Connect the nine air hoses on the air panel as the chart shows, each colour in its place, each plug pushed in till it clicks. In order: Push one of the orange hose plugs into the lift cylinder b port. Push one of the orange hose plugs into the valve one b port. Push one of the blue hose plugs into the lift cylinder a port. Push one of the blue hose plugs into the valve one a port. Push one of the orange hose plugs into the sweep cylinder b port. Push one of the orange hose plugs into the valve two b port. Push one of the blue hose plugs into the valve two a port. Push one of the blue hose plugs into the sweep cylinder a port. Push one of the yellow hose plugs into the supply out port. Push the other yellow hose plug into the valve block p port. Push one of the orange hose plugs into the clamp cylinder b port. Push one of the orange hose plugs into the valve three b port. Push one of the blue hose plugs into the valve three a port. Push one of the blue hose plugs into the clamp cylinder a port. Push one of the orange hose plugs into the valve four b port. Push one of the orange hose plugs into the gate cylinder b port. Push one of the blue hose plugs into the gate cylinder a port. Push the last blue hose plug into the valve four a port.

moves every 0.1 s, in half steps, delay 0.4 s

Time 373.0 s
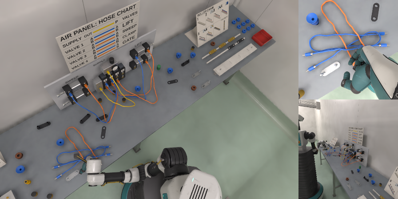C564 R437836284448574457517559579010t518529606i518565608m506544574r490540566l479539559e532817277

R461504506518488504500
R438510511527480504500
R428516514533476503500
R419520516538472505500
R415526518543470505500
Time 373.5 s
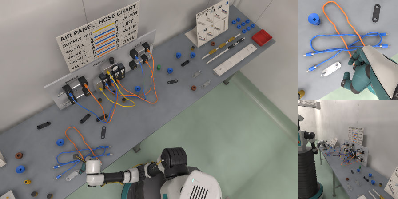C564 R434837285449575458514555582010t518529606i518565608m506544574r490540566l479539559e530817277

R418530519543468505500
R424532518542468503500
R437530516538470503500
R448528513535472503500
R462524510528478502500
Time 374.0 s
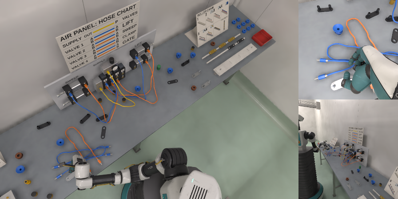C564 R413844290455585473489524596010t518529606i518565608m506544574r490540566l479539559e518811276

R474518506521482503500
R487508502513490503500
R497502499
hold
R502496499500500500500
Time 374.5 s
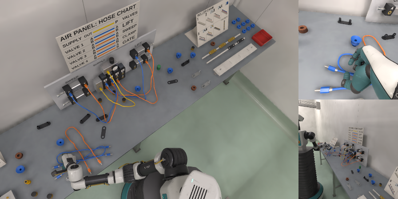C564 R403851294458590485471502596010t518529606i518565608m506544574r490540566l479539559e511807277

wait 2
R494510492500496500500t500501500i500498499
R486522485500492500500t500506498i501494497m500500498r500500498l500501499
R478532480500490500500t500502500i500497499m500500501r500500499l500501500
R478534478500490500500t500507498i501494498m500500498r500500498l500501498
R485534483t500499501i500500501m500500501r500500501l500500501
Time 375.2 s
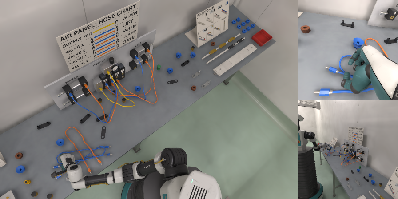C564 R402852294459590486468500595010t518529606i518565608m506544574r490540566l479539559e510807277

R493530490t501505498i501495498m500500498r500500499l500500499
R498524496t500498501i500500501m500500502r500500501l500499501
R500518500t500498501i500502501r500500501
R502512499i499504503
Ri498506504
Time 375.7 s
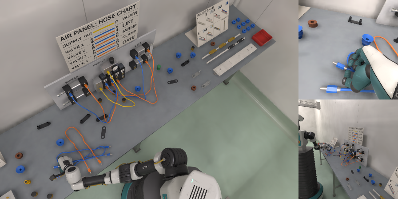C564 R397860290460590484463500593002t518534605i518560606m506543573r490540565l479540559e505803276

Ri498506506
Ri498507506
hold
Ri498508507
hold
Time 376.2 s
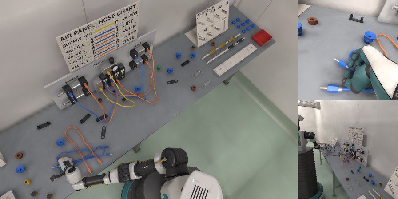C564 R397862290459590484463500593003t518532606i519559604m506543574r490540566l479539559e504802276

R503492496i498509507
R503464496i497509507
R501452497i498508506
R499460498i500499499
Ri501495496
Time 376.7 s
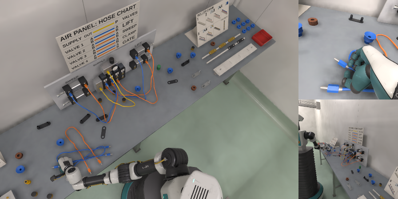C564 R397862290459590484463500593004t518532606i519559606m506543574r490540566l479539559e505802276

Ri501494496
hold
hold
Ri500499499
hold
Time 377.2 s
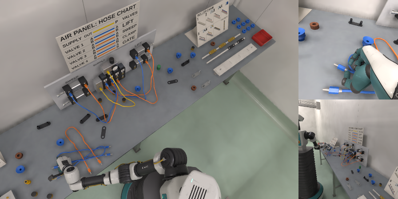C564 R397855290460590483463500593007t518532606i517565609m506543574r490540566l479539559e506803276

hold
hold
R514506506501508502500
R522518513501516502500
R522530513500516500500
R513530507500510500500
